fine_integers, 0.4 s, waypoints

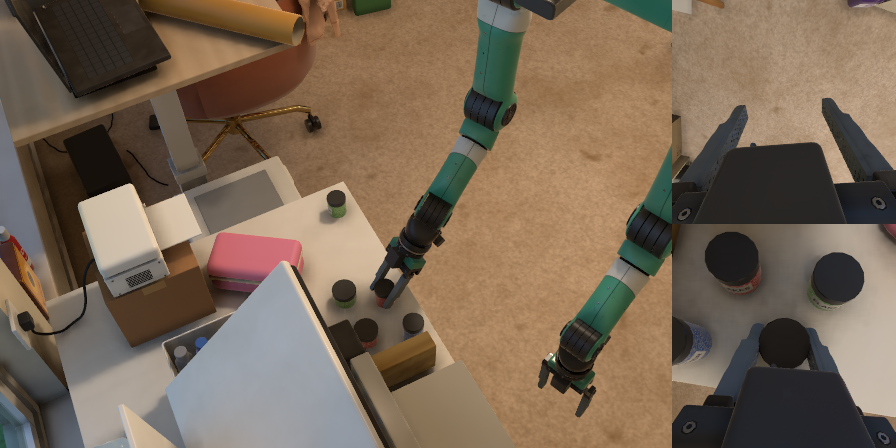R 316 -215 721, 51 -14 -85, -26 -97 0, 43. L 229 200 675, 0 0 -100, 0 -100 0, 80. Base. Camera 953 440 2224, -38 -46 -80, -70 71 -8
31649,-21527,72120,29272,-3873,8446,4334,22937,19968,67498,31410,10,50,8000,0,0,0

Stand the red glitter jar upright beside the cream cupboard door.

31605,-21520,74786,29263,-3874,8504,3368,22932,19963,67467,31413,8,55,8000,8,22,4
